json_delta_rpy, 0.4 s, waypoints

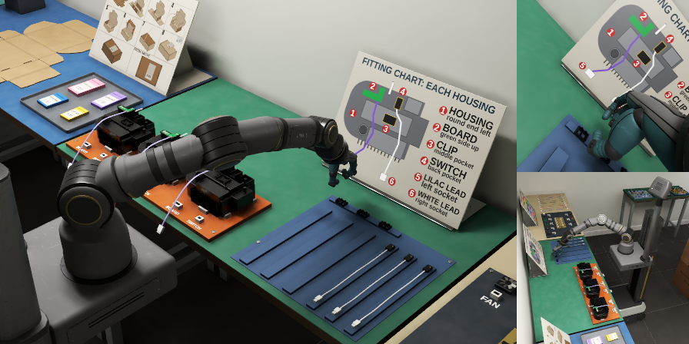R 658 -116 70, -1 2 -100, 100 0 -1, 11, tips 14 22 90, 14 56 91, 5 36 62. Base. Camera -518 -1065 1079, 58 61 -55, 72 -69 -1

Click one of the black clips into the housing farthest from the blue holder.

{"arm": {"position": {"x": 1.5, "y": -13.5, "z": -27.8}, "rotation": {"roll": -1.4, "pitch": -0.4, "yaw": 0.3}, "grip": 0.17, "thumb": {"thumb_x": 0.0, "thumb_y": -1.2, "thumb_z": 0.3}, "index": {"index_x": -0.2, "index_y": 1.0, "index_z": 0.3}, "middle": {"middle_x": -0.1, "middle_y": 0.2, "middle_z": -0.5}}, "base": {"forward": 0.2, "left": 0.1, "turn_left": 0.0}}
